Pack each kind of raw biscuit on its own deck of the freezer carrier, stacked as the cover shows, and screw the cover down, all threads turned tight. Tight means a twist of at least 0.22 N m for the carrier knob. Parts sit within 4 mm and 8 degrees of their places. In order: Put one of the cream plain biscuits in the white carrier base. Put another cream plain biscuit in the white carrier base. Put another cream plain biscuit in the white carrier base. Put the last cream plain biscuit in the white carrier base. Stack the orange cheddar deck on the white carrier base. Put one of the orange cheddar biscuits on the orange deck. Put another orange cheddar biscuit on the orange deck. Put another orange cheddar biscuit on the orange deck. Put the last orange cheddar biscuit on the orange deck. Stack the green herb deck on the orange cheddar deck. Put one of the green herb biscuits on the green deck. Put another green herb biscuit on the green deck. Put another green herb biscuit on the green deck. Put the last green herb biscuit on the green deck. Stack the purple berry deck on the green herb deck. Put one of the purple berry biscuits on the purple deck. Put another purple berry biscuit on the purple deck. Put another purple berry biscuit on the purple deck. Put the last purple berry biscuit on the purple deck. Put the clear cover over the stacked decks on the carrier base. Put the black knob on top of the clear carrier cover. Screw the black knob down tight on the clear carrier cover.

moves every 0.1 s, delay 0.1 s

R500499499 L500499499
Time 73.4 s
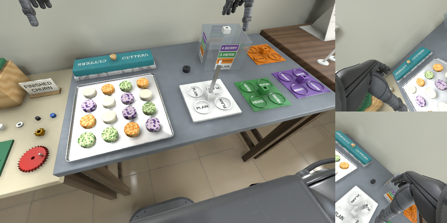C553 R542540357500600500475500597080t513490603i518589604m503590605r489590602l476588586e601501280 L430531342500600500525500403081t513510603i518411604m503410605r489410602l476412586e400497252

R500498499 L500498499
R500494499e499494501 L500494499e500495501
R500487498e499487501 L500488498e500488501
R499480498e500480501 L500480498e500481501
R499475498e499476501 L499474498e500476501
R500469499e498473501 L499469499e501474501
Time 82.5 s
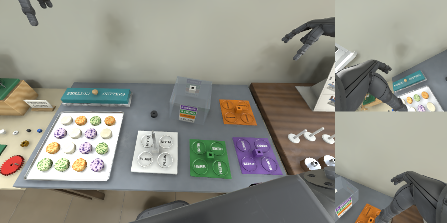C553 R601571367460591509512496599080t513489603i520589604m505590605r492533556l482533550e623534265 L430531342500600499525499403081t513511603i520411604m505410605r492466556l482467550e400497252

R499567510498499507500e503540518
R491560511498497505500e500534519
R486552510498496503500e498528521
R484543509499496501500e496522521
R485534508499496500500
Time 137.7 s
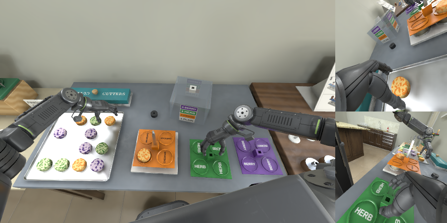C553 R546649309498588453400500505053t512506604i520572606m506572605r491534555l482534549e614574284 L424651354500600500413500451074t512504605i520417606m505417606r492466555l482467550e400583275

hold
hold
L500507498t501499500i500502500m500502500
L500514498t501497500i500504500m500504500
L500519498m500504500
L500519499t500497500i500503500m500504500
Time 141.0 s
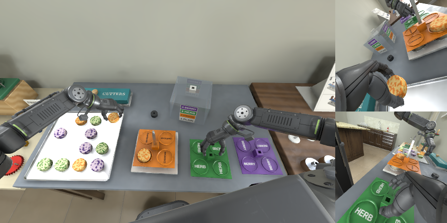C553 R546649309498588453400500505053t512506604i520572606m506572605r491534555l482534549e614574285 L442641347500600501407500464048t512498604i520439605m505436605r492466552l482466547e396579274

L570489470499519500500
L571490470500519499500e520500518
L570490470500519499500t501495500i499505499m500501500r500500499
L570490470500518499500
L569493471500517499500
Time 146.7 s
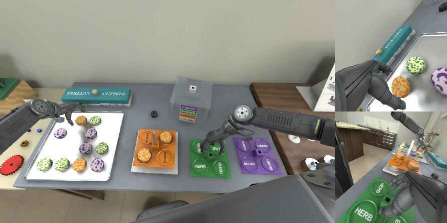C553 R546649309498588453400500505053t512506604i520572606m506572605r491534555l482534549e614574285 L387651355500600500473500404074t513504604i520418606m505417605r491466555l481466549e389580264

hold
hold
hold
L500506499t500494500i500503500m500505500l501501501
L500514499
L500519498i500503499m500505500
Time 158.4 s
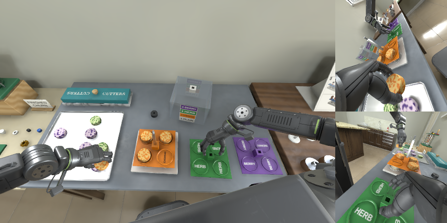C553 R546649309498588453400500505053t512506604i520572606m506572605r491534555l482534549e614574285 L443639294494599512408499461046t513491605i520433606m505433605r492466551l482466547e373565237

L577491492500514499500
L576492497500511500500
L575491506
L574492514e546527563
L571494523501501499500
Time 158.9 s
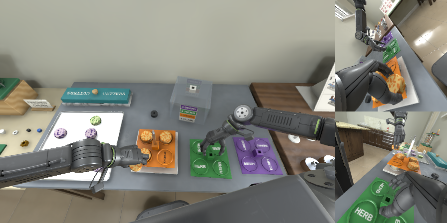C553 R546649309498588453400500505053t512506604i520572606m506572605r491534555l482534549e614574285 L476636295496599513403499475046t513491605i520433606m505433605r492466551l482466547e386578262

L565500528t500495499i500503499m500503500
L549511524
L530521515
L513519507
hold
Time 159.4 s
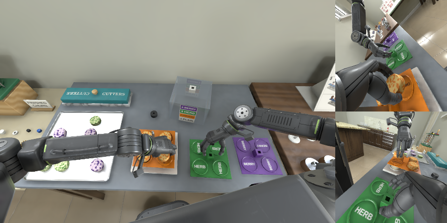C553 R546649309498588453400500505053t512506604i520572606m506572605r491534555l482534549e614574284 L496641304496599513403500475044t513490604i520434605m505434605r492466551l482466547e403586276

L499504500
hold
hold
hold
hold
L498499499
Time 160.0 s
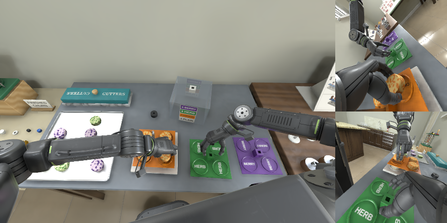C553 R546649309498588453400500505053t512506604i520572606m506572605r491534555l482534549e614574285 L496642304496599514403500475044t513490604i520434605m505434605r492466551l482466547e403587276

L497499498
hold
hold
hold
L500506499
L501512499
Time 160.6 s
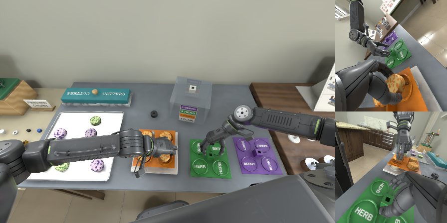C553 R546649309498588453400500505053t512506604i520572606m506572605r491534555l482534549e614574285 L496642304496599514403500475044t513490604i520434605m505434605r492466551l482466547e403587276

L501514499
L500512498
hold
L499503499
hold
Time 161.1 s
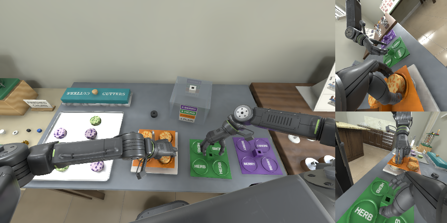C553 R546649309498588453400500505053t512506604i520572606m506572605r491534555l482534549e614574285 L496647304496599514403500475043t513490604i520434605m505434605r492466551l482466547e404589275

hold
hold
Lt500496500
L499498498t500499500i500501500m500501500
Lt500501500i500499500m500499500
L499497499t500502500i500498500m500498500
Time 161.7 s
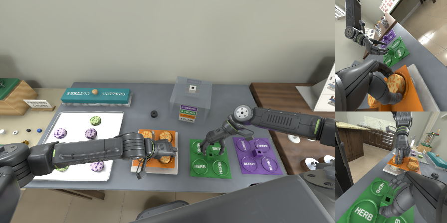C553 R546649309498588453400500505053t512506604i520572606m506572605r491534555l482534549e614574285 L496647304496599514403500475044t513490604i520434605m505434605r492466551l482466547e404589275

L500494499t500502500i500497500m500497500
L499488499t500503500i500497500m500497500
L498476498t500505500i500494500m500494500r500500501
L492466497t500510500i500489500m500489500r500500502l500500501
L474467490t500511500i500488500m500488500r500501502
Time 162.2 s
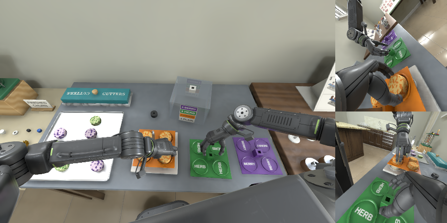C553 R546649309498588453400500505053t512506604i520572606m506572605r491534555l482534549e614574285 L496641304496599514403500475054t513495604i520428605m505428605r492466551l482466547e402586276

L453475483r500501502l500500501
L436489480t500504500r500500502l500500501e447470458
L428500482r500500502l500500501
L424506487l500500501
L424508493499499500500
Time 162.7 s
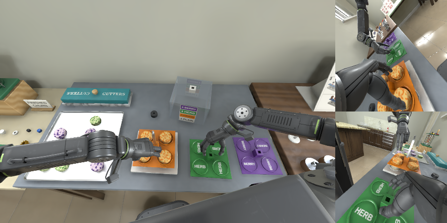C553 R546649309498588453400500505053t512506604i520572606m506572605r491534555l482534549e614574285 L473634298497599514403500475074t512504604i520418605m506418605r492466555l482466548e382574258

L423509498499497500500l501501502
L422510500500495501500
L422509501500493501500
L422509501500492501500
L423509502500491500500
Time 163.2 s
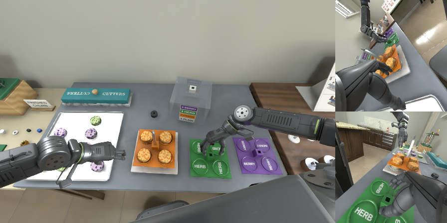C553 R546649309498588453400500505053t512506604i520572606m506572605r491534555l482534549e614574285 L440638297496599513405500469074t512504604i520418605m506418605r492466555l483467550e372563235

L423509502500491500500
L423509502500491501500
L424509502500491501500
L425510501500492501500
L428513501500493501500
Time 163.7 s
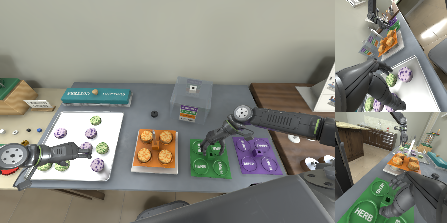C553 R546649309498588453400500505053t512506604i520572606m506572605r491534555l482534549e614574285 L406643298494599512410500457074t512504604i520418605m505418605r492466555l483467550e371560223

L444519501500495501500
L463524500500496501500e501507511
L482519500
L493510500
hold
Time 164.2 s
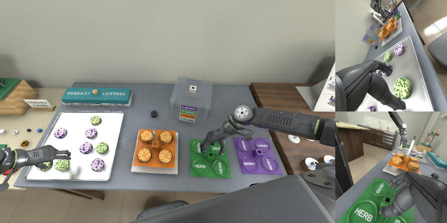C553 R546649309498588453400500505053t512506604i520572606m506572605r491534555l482534549e615574285 L387651298493599512413500451074t512504604i520418605m505418605r492466555l483467550e372562226

hold
hold
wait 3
L502499500
hold
hold
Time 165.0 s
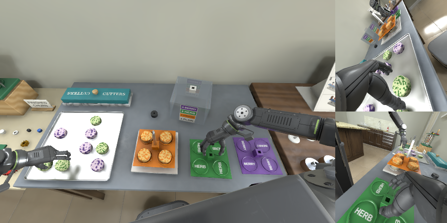C553 R546649309498588453400500505053t512506604i520572606m506572605r491534555l482534549e614574285 L387651299493599512413500451074t512504604i520418605m505418605r492466555l483467550e372562226

hold
R500508500t500503500i500499500m500497500l501499501
R500516501t500506500i500497500m500495500
R500521500m500495500
R500520500t500505500i500497500m500495500
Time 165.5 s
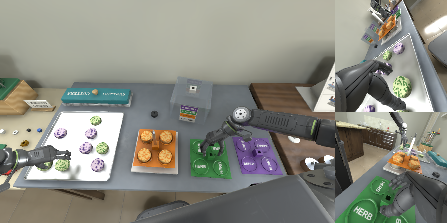C553 R546654309498588453400500505045t513511604i520570606m506568606r491534555l482533550e613577286 L387651299493599512413500451074t512504604i520418605m505418605r492466555l483467550e372562226

R501514500t500504500i500496500m500495500
Rt500504500i500495500m500495500
Rt500504500i500495500m500494500
R500500499t500504500i500494500m500494500
Rt500504500i500493500m500494500
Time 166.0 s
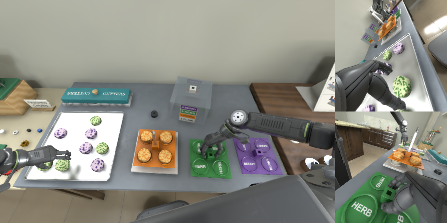C553 R546657310498588453400500505033t513516604i520563606m506560606r491534555l482533550e612579286 L387651299493599512413500451074t512504604i520418605m505418605r492466555l483467550e372562226

Rt500504500i500493500m500494500
Rt500504500i500493499m500499499
Rt500499500i500493499
Rt500501500i500498500m500498500
Rt501512497i499494498m499493498r500500499l500500499
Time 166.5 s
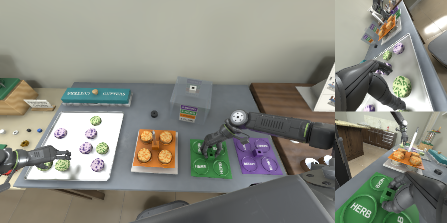C553 R546657310498588453400500505026t513517605i520555606m506557605r491534555l482533550e612579286 L387651299493599512413500451074t512504604i520418605m505418605r492466555l483467550e372562226

Rt502525493i498490497m499488496r500500497l500500498
Rt503531489i498486495m499486494
Ri498486495l501500498
Ri498485495m500485494r500500498l501501498
Rr500500498
R501497499r500500498l500500498
R500491499500501500500
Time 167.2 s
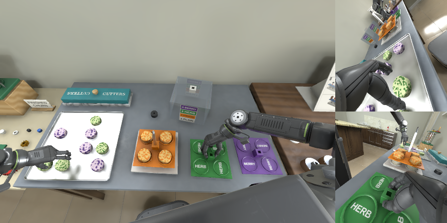C553 R546657309498588453400500505022t513520604i519555605m506555605r491534551l482534547e612579286 L387651299493599512413500451074t512504604i520418605m505418605r492466555l483467550e372562226

R500480499r500500498l500500498
R500463499
R501447499
R501435499r500501498l500501498
R500429499
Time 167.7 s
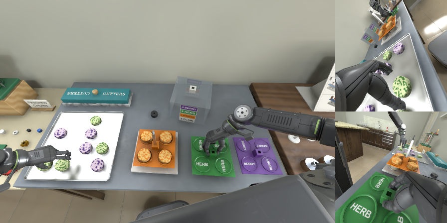C553 R546643310497589454400500506022t513520604i519555605m506555605r492533549l482534544e616569283 L387651299493599512413500451074t512504604i520418605m505418605r492466555l483467550e372562226

R500427499
R499427499499499501500
R492430499
R481435501r500501499l500501500
R463450503e489509521
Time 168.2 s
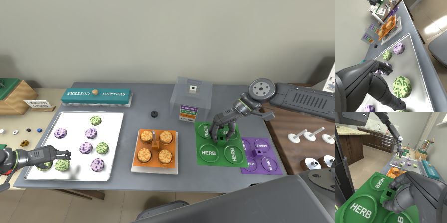C553 R544612310497589454400500505022t513520604i519555605m506555605r492534548l482534543e620558281 L387651299493599512413500451074t512504604i520418605m505418605r492466555l483467550e371562226

R446466506e477523538
R434482507
R429492508
R428497508500500500500
R428499507
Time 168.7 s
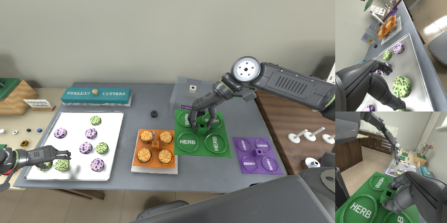C553 R519601313498588453400500505022t513520604i519555605m506555605r492535547l481535543e605570300 L387651299493599512413499451074t512504604i520418605m505418605r492466555l483467550e372562226

R428501507
R430503507
R443510506e450514527
R459516504e464511516
R478514502501500501500
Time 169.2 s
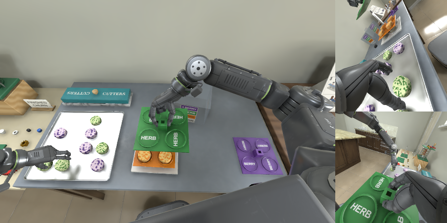C553 R491602316499588453400501504022t513520604i519555605m506555605r492535547l481535543e583578314 L387651298493599512413500451074t512504604i520418605m505418605r492466555l483467550e372562225

R491508500
hold
hold
L501499499
hold
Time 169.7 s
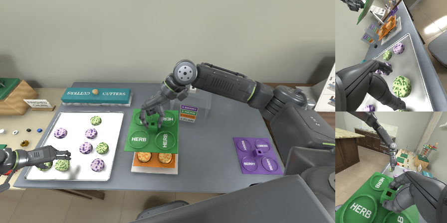C553 R486606316498588453400500504022t513520604i519555605m506555605r492535547l481535543e581579315 L387651298493599512413500451074t512504604i520418605m505418605r492466555l483467550e372562225

hold
R502500499
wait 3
R501501500
R501502500
R500503499501500500500
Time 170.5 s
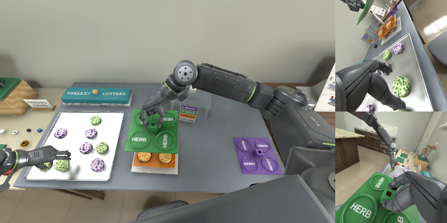C553 R487606316498588453400500504022t513520604i519555605m506555605r492535547l481535543e581579315 L387651298493599512413500451074t512504604i520418605m505418605r492466555l483467550e372562225

R500504499
R500507499
R501511499501500500500i499486496m498484493r500501500
R501514499
R501515499
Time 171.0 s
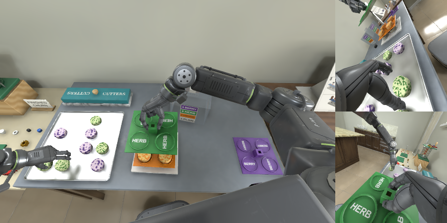C553 R486610316498589454400500504022t513520604i520555606m505555605r492536547l481535543e581581314 L387651298493599512413500451074t512504604i520418605m505418605r492466555l483467550e372562225

R501516499
R501516499
R501520499
R501525499
R501531499
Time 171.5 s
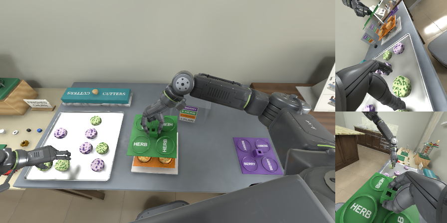C553 R486618316498589454400500504022t513520604i521555606m504555605r492536547l481535543e580585312 L387651298493599512413500451074t512504604i520418605m505418605r492466555l483467550e372562225

R502536499
R501537500
R501535499
R501527499
R502518499
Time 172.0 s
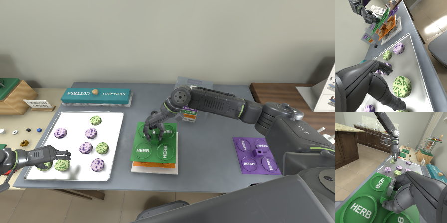C553 R486633316498589454400500504022t513520604i521555606m504555605r492536547l481535543e579591309 L387651298493599512413500451074t512504604i520418605m505418605r492466555l483467550e372562225

R502510499
hold
hold
hold
R501499499t502516496i499493498m500492497 L490495499500498500500
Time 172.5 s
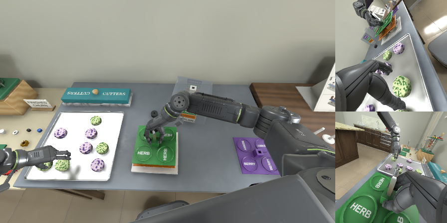C553 R486637316498589455400500504022t513520604i521555606m504555605r492536547l481535543e578592309 L387651298493599512413500451074t512504604i520418605m505418605r492466555l483467550e372562226

R501496501t501500500i500499500m500499500 L477492500500494500500
R501484507t500499500i500501500m500501500e500490507 L462489500501490500500
R504470515500501500500t500499500i500502500m500502500 L455490499501487500500
R514462528500506500500t500499500i500502500m500502500 L461499499500489500500
R527463537500512500500t500498500i500503500m500503500 L473509499500492500500
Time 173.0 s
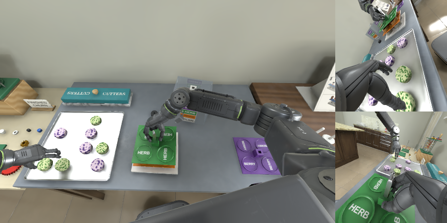C553 R487631320498589455400500505026t513518605i521556606m505557606r492536547l481535543e580588311 L374648298492599511420500441074t512504604i520418605m505418605r492466555l483467550e372561224

R546479536500519500500t500494500i500509500m500508500r500500501l501498502 L487510500
R562497527500523500500t500489500i499513500m500513500r500498505l500499502
R573509511500526501500i499513500m501512500r500499504l500499504 L500500499
R577513496500527501500i499508499l500499503
R578514486499529500500r500498503l501498503
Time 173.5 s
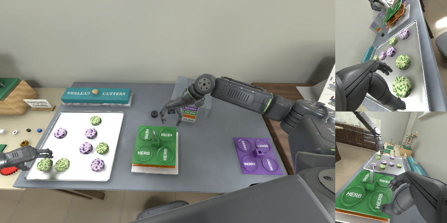C553 R509626332483589458407500536050t513508605i520570606m505570606r492535551l482534546e602580298 L369651298492599511423500437074t512504604i520418605m505418605r492466555l483467550e372563225

R577514482499530500500r500498503l501499503
R577514481499531500500
R576513481499531500500
R575513481499531500500r500501501l500500501
R573513482500530500500
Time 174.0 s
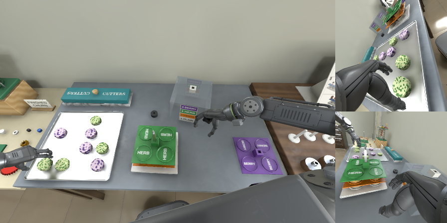C553 R541632325465588469433500574053t513506605i520572605m505572606r492533554l482533549e622556276 L368651299491599511423500437074t512504604i520418605m505418605r492466555l483467550e372563225

R571513483500529499500
R570513484500528498500r500500501
R570512484500527499500
R569513482500525500500
R568515480500524501500
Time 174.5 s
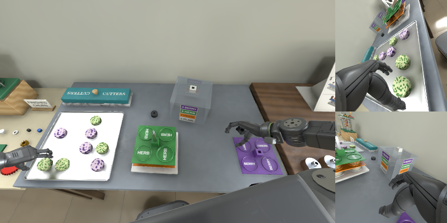C553 R572637319456589487470500595053t513506605i520572605m505572606r492533555l482533550e626546257 L368651299491599511423500437074t512504604i520418605m505418605r492466555l483467550e372563225

R567518480499523501500e499522442 Le500500501
R561521482499520501500e495528449
R545527486499515500500e494533463 L500500500
R527526491499509500500
R513518496
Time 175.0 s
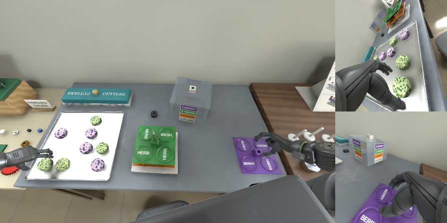C553 R598647313452588500499500600053t513506605i520572605m505572606r492533556l482533550e625558238 L368651299491599511423500437074t512504604i520418605m505418605r492466555l483467550e371563226

hold
hold
hold
hold
hold
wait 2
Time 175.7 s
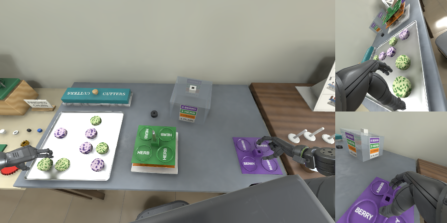C553 R600649313453588500501501600053t513506605i520572605m505572606r492533556l482533550e625560237 L368651299491599511423500437074t512504604i520418605m505418605r492466555l483467550e372563226

hold
L500507499t500494500i500506500m500504500
L500514499m500505500
L500519499t500494500i500506500
L500519499t500494500i500506500m500505500
L500513499t500494500i500506500m500505500
L500506499t500494500i500506500m500505500
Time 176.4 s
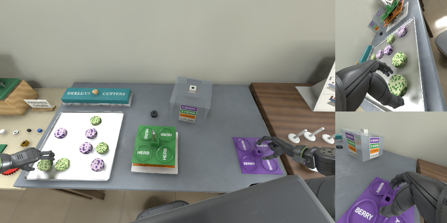C553 R600649313453588500501501600053t513506605i520572605m505572606r492533556l482533550e625559237 L368657299492599511423500437059t513496604i520426605m505424605r492466555l483467550e372567229

Lt500495500i500506500m500505500
Lt500495500i500506500m500505500
Lt500500501i500501500m500505500
Lm500505500
Lm500501500
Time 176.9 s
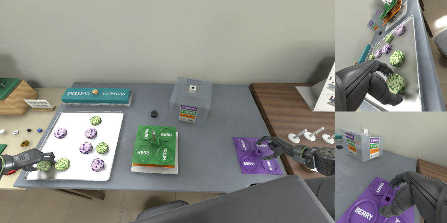C553 R600649313453588500501501600053t513506605i520572605m505572606r492533556l482533550e625559237 L368658299491599511423500437050t512494605i520431605m505432606r492466555l483467550e372567229

L500497499t501494499i499503500m500501499r500500499l500500499
L501484499t500493499r500500498l500500498
L505468500500501500500t500494499
L521457501500507500500t500496500m500502500r500500498l500500498
L540454501500514500500i500503500r500499498l500500498
L558463502500520500500
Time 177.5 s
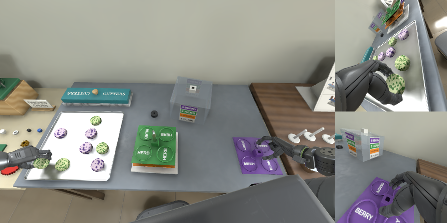C553 R600649313453588500501501600053t513506605i520572605m505572606r492533556l482533550e625560237 L372648299492599511420500440047t512491604i520432605m505431605r492467553l482467548e371561224

L569474503500524500500
L574482503500528499500e500498514
L576485503500530499500e500499522
L577486503500531499500
L577486503500532499500t500495500i500503500m500502500r500500499l500499499
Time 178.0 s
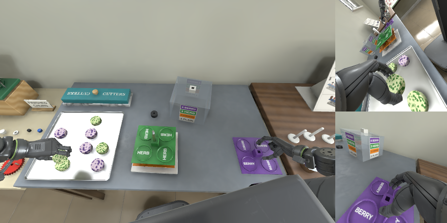C553 R600649313453588500501501600053t513506605i520572605m505572606r492533556l482533550e625560237 L402637301496599514403500475047t513491605i520433605m505432605r492466552l482467547e371559229

R500499499 L578486503499533499500
L578486503500533499500
L577487503500533500500
L576487503500532500500e521506560
L576486504500531499500e527505563
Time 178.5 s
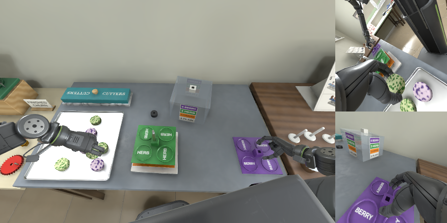C553 R600649312453588500501501600053t513506605i520572605m505572606r492533556l482533550e625559237 L436631303503599513403499524045t512490605i520433605m505432605r492466551l482466546e376562250

L576486503500529499500e534504564
L575490503500526499500e540506562
L571495502500522499500i500503500m500503500e544507557
L554508501500516499500
L534518500500510499500
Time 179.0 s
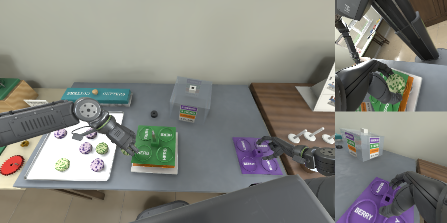C553 R599649312453588500501501600053t513506605i520572605m505572606r492533556l482533550e624559236 L468628305508599511420500560045t512490605i520433606m505433606r492466551l482466546e392565276

L515518499
L504510498501502500500
L500503498
hold
hold
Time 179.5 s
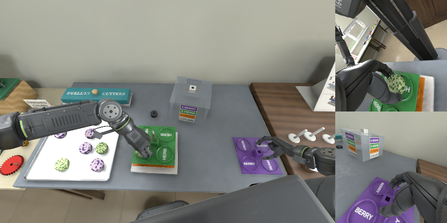C553 R599649312453588500501501600053t513506605i520572605m505572606r492533556l482533550e624559237 L475633305509599511424500565044t512490605i520434606m505433606r492466551l482466546e396568279

hold
hold
L498499499t500494499i500503499
hold
L498500499
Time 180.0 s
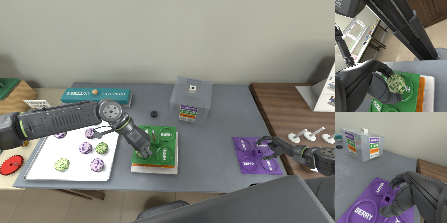C553 R599649312453588500501501600053t513506605i520572605m505572606r492533556l482533550e624559237 L475633305509599511424500565043t512489604i520434605m505433606r492466551l482466546e396568279

hold
hold
L499499498
hold
L499503498
L499510498
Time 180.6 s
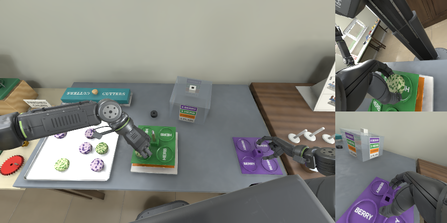C553 R599649312453588500501501600053t513506605i520572605m505572606r492533556l482533550e624559237 L474633305509599511424500565043t512489604i520434605m506433606r492466551l482466546e396568279

L499514498
L499513499
L500509499
hold
hold
